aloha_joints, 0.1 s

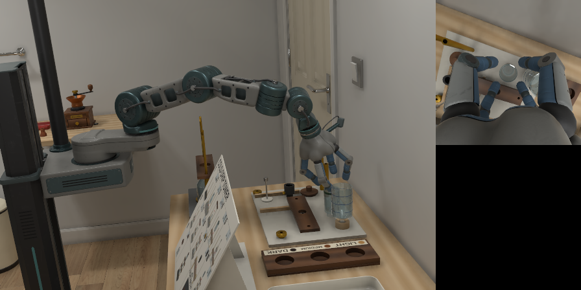R joints 16 26 66 43 -33 54 110, 733 -350 131, 38 9 -92, -48 -83 -28, 62, tips 0 -41 158, 40 0 157, 0 40 158, -40 0 157. Torso joints 578. Base. Camera 177 -1686 692, 16 94 -29, 98 -20 -8
[0.283, 0.459, 1.148, 0.743, -0.569, 0.936, 1.912, 0.39, 0.000, -0.041, 0.158, 0.040, 0.000, 0.157, 0.000, 0.040, 0.158, -0.040, 0.000, 0.157, 0.578, 0.000, 0.000, 0.000]

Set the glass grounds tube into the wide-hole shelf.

[0.269, 0.476, 1.168, 0.756, -0.548, 0.909, 1.882, 0.39, 0.000, -0.041, 0.158, 0.041, 0.000, 0.157, 0.000, 0.040, 0.157, -0.040, 0.000, 0.158, 0.578, 0.000, 0.000, 0.000]
